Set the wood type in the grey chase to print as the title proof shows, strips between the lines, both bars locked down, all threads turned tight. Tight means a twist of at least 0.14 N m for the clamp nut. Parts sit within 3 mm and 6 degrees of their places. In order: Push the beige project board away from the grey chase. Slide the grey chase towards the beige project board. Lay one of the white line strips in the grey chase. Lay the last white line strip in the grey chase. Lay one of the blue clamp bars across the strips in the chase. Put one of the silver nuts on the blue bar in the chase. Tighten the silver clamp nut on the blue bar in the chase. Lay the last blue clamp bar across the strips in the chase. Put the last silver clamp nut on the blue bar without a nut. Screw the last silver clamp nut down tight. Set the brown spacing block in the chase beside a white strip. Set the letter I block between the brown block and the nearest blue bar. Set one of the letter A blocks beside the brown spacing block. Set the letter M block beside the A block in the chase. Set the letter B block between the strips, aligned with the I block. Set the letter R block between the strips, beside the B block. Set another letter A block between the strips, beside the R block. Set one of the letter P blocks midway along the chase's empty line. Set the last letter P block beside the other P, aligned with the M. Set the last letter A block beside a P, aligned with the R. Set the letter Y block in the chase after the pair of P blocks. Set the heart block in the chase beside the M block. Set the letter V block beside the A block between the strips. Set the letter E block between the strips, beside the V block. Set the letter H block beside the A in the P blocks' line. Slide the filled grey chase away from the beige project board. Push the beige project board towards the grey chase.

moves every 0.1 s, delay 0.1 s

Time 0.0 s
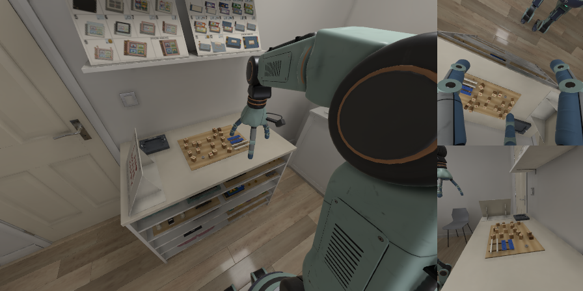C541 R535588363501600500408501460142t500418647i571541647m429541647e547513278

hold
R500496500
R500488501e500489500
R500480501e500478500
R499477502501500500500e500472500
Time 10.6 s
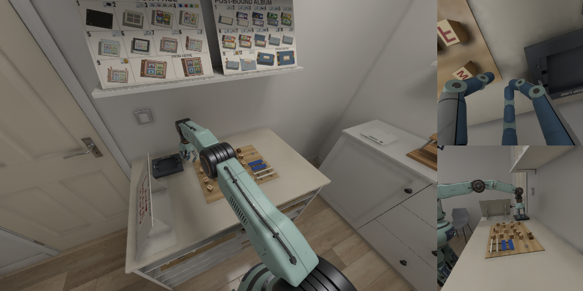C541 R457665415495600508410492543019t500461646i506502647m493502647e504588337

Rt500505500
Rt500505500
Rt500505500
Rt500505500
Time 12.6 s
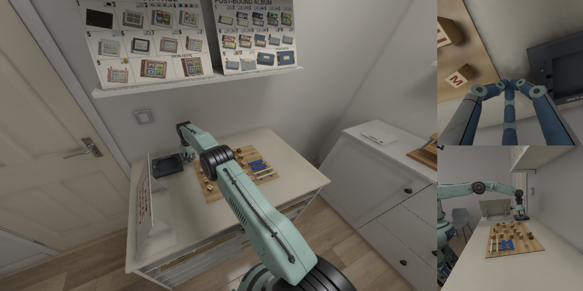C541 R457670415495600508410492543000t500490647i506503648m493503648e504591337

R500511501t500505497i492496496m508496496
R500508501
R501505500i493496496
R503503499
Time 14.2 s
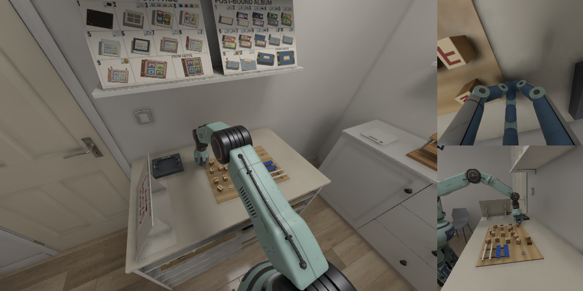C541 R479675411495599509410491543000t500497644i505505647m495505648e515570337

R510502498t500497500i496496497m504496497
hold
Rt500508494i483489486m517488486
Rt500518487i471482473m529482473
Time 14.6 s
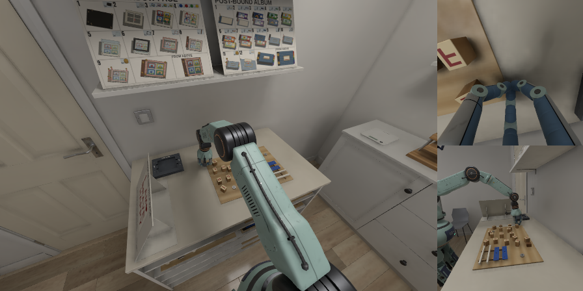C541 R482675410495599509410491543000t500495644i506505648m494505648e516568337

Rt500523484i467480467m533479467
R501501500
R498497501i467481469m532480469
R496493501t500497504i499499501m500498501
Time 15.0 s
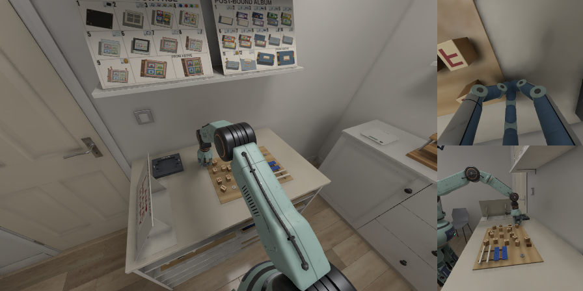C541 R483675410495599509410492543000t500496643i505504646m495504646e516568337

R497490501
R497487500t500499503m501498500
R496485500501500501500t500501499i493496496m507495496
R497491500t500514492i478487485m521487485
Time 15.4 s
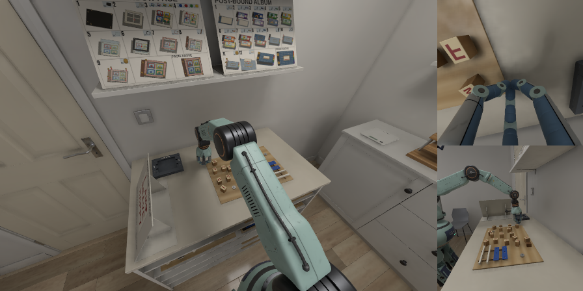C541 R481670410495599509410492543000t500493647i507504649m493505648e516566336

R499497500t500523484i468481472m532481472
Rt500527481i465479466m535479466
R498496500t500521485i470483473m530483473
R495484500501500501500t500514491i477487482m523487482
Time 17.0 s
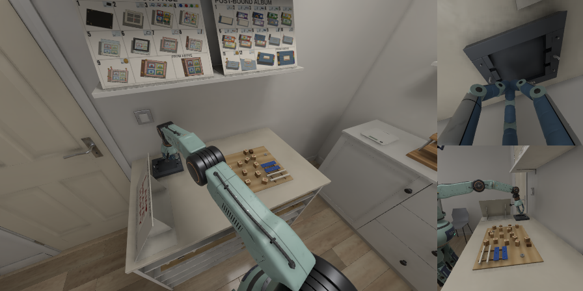C541 R431660411483596522412475540000t500492645i506503647m494504647e495587330

hold
hold
R500509500502505500500i495498497
R500517501503510499500
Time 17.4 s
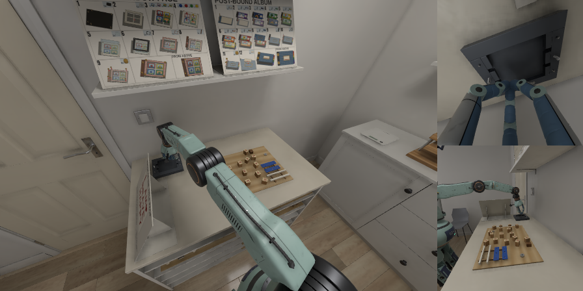C541 R430662411483596524413474543000t500492645i506503647m494504647e494588330

R500518501504514498500
R500516501504515497500t500503499
R500514500503510498500
R500512500502505499500
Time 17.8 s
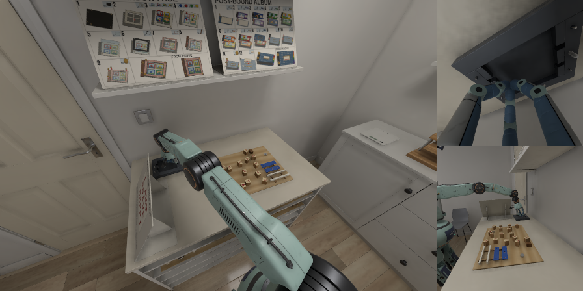C541 R431669412492595531422474557000t500492645i507504647m494504647e492592328

R500509500
R501506500
R502503501
R505501502
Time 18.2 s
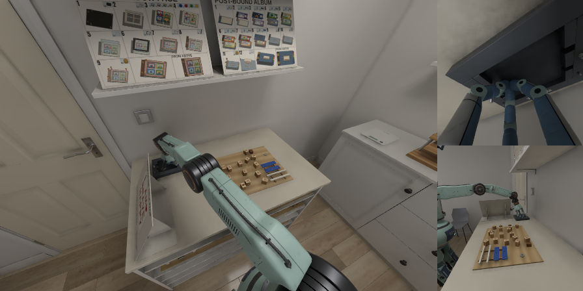C541 R431672412492594532423474558000t500492645i506504647m494504647e491594328

R509501504
R513501506t500512494i483490488m517490488
R518501507t500521487i471483475m529483475
R524501510t500523484i466479467m533479467
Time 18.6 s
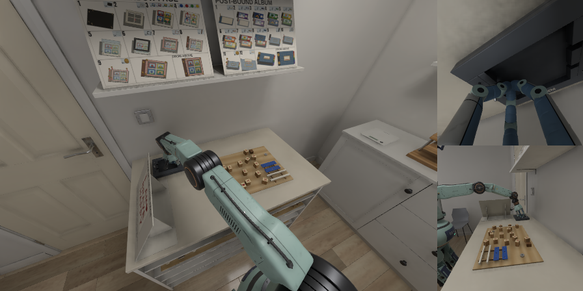C541 R434672413492594532423474558000t500497643i506505647m495506647e493591329

R529502513m533477467
R531501514i466478467
R528501513
R527501512
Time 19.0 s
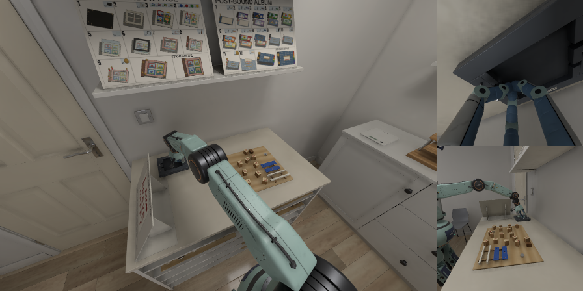C541 R443672417491594532423473557000t500499643i506506647m496507647e498585332

R527501511t500520486i465477467m533476468
R528501512
R528501512
R528501512m533476467
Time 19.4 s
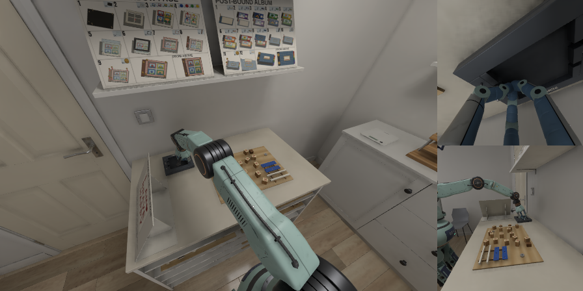C541 R451672421492594532423473557000t500499643i506506647m496507647e501582333

R525501510
R523501509
R518501507
R514501506
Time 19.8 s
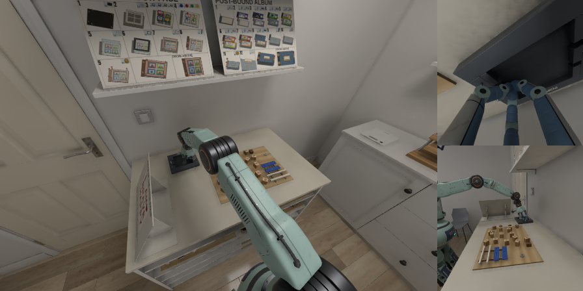C541 R458672423492594532422474557000t500499643i506506648m496507647e505580335

hold
hold
hold
R496501499495496497500
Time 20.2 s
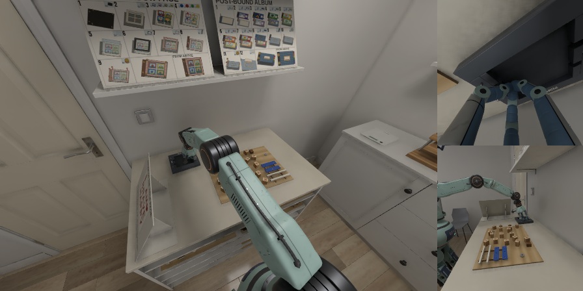C541 R458672424492594532423474557000t500499643i506506648m496508647e506579335

R484501494489492495500
R479501488490488495500t500521484
R482501485494485496500
R488501484496484498500
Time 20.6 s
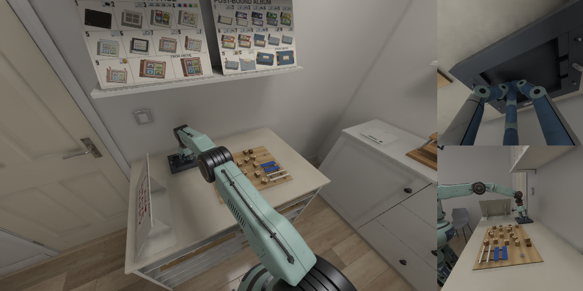C541 R452672419494598520414485549000t500498644i506505647m496506647e502592336

R494501485496485498500
R500502484494489497500
R504502481491493496500
R507502480490497496500t500517488i469481473m530480473
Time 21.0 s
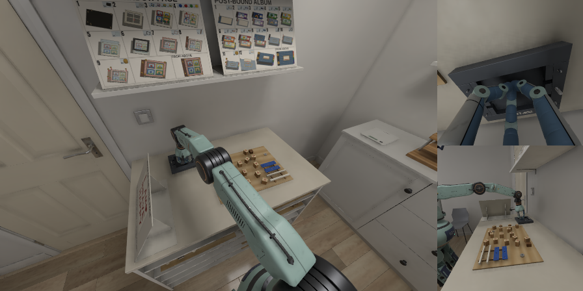C541 R450672413495599511406492532000t500498644i506505647m495506647e501592335

R508502482491499496500t500511492i476485481m523484481
R509502482494500497500t500509494i479487485m520486485
R511502476496500498500t500516488i469479471m531478471
R513502471t500518487i466476466m534476466
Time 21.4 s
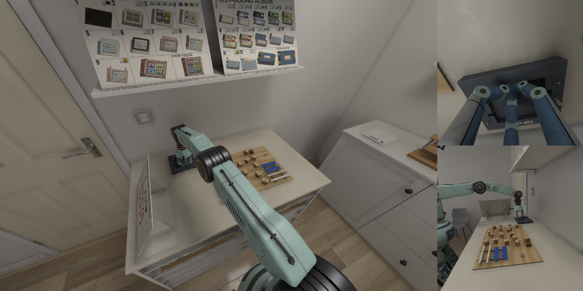C541 R454672405499600502405499531000t500500642i505507648m495508648e502586333

R512502472m535475466
R512502475i466476466
R512502475
R512502475
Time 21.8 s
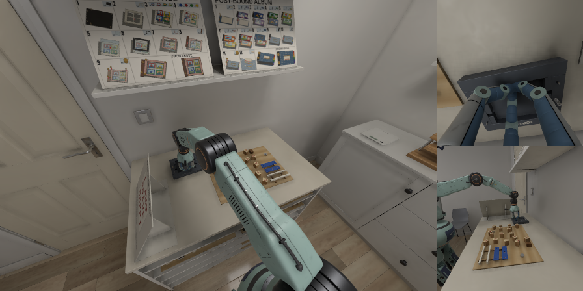C541 R457672398499600502405498531000t500501642i505508648m495507648e503575331

R512502475
R511502477
R510502479
R508502483
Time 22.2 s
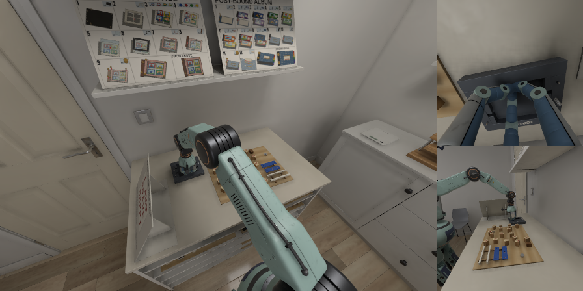C541 R461672391499600501405498531000t500501642i505508648m495507648e504566328

R506502486
hold
hold
hold
R500501500t500516488i468477469m532477469
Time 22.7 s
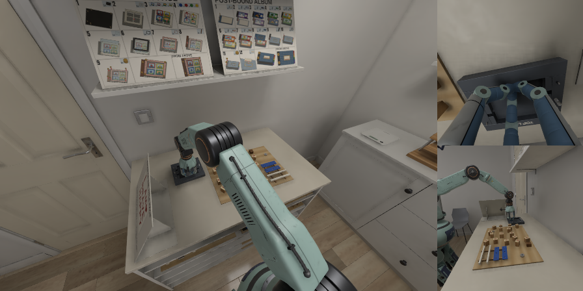C541 R462672388499600501405499531000t500501642i505507648m495507648e505563327

R497500507t500512492i473480476m527480476
R496494510t500510494i476482481m524482481
R497488509t500510494i478485483m522484483
R499486505500501500500t500503497i485490489m514489489
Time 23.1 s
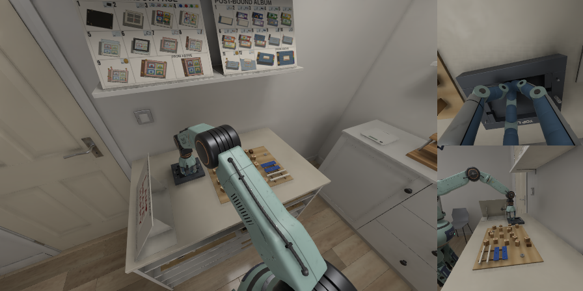C541 R461670391500600500405500531000t500498644i506505648m495506648e504566329

R502486502500504500500t500490501i501499496m498498496
R517482500500515500500t500482503i512506499m487505499
R535480499500527500500t500483503i513507500m486507500
R551485499500538500500i511507501
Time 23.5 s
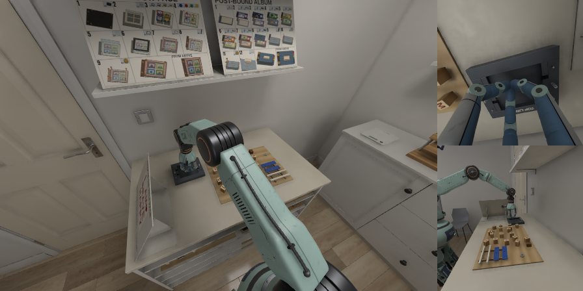C541 R466663392500600500411500546010t500485646i511506646m489506646e509558327

R560493499499546500500
R560499499499549500500m498501500
R559500499499551500500
R556500499499552500500
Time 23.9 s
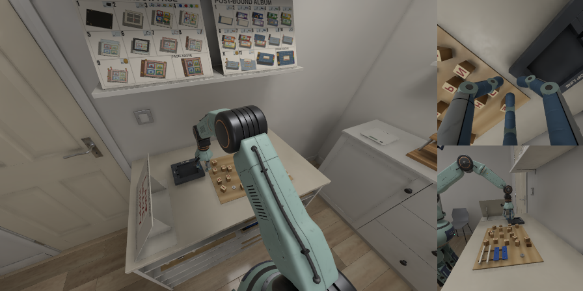C541 R488660392499600500453499588028t500478647i519511647m481511647e519549327

R553500499499551499500
R553500499499552499500
R552500499500552499500
R550501499500551500500
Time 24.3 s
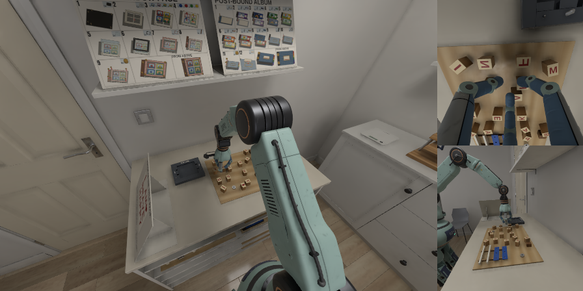C541 R512660392499600500530500595028t500478647i519511647m481511647e531543327

R550500499499551500500
R550500499499551500500
R551500499499552499500
R551500499499551499500
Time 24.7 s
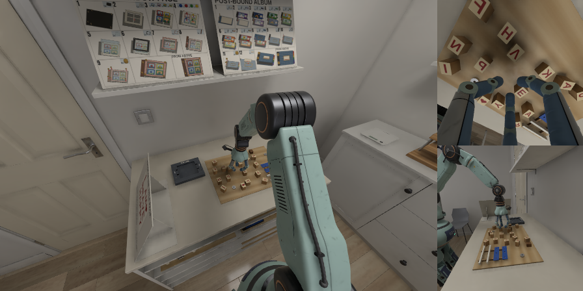C541 R537660391499600500593501537028t500478647i519511647m481511647e544540327

R553500499500552499500
R556500499500552499500
R558500499500552500500
R560501500500550500500
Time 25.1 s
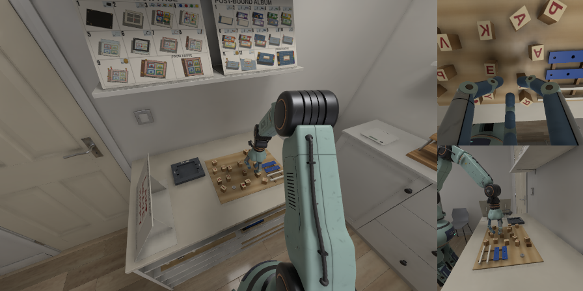C541 R558660391500600500595500469028t500478647i519511647m481511647e553540327

R560502499499547499500
R555505499499540499500
R545507499500530499500
R528508499500519500500
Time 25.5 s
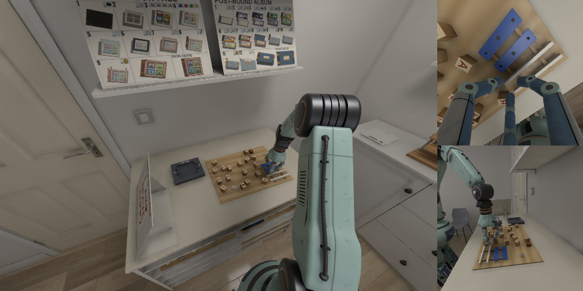C541 R586662391499600500547500412028t500478647i519511647m481511647e568543328

R512508500500509500500
R504504501500503499500
R501501500
hold
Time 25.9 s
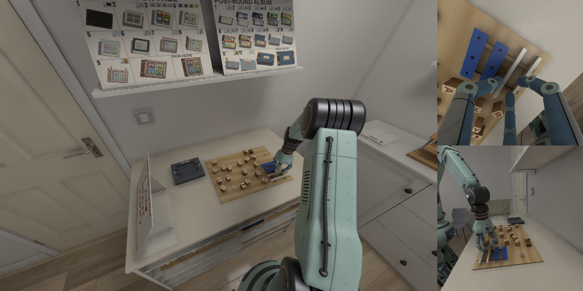C541 R592664391499600500535500406028t500478647i519511647m481511647e570545329

hold
hold
R499506501
R499511502
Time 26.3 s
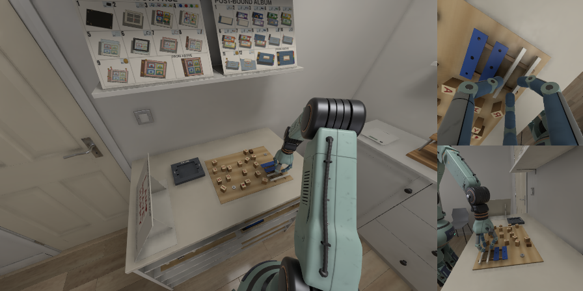C541 R592664391500600500535500406028t500478647i519511647m481511647e570545329

R500512502
R500511502501500499500
R500509501
R500507500
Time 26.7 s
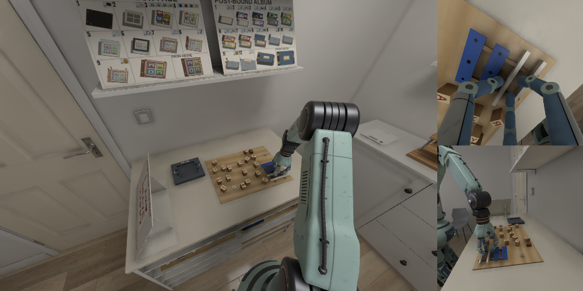C541 R592670392500600500535500406028t500478647i519511647m481511647e571548331

R500506500
R500505500
hold
hold
